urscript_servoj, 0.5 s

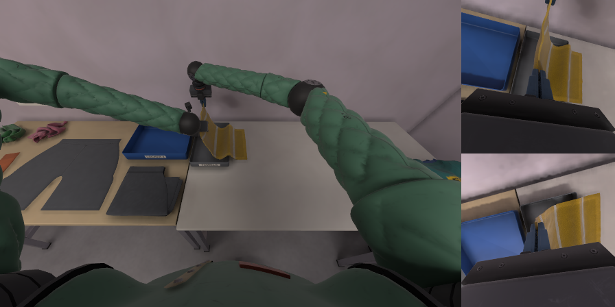R joints 84 5 -88 65 71 -81 61, 955 161 228, 25 0 -97, 0 -100 0, 3. L joints 104 43 -125 125 32 -66 104, 751 160 220, 72 0 -70, 0 -100 0, 2. Torso joints 771. Base. Head 0 49. Camera 145 4 726, 65 0 -76, 0 -100 0
servoj([1.4575, 0.0930, -1.5433, 1.1399, 1.2327, -1.4095, 1.0704]) # right
rq_move(249) # right
servoj([1.8122, 0.7524, -2.1824, 2.1853, 0.5514, -1.1436, 1.8125]) # left
rq_move(249) # left
set_torso([0.771])
set_base([0.000, 0.000, 0.0000])
set_head([0.0000, 0.8497])

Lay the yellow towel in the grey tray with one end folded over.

servoj([1.4193, 0.0778, -1.5603, 1.1110, 1.2064, -1.3725, 1.0660]) # right
rq_move(255) # right
servoj([1.7597, 0.7473, -2.1920, 2.1512, 0.5446, -1.1131, 1.8085]) # left
rq_move(255) # left
set_base([0.000, 0.000, -0.0001])
set_head([0.0000, 0.8471])
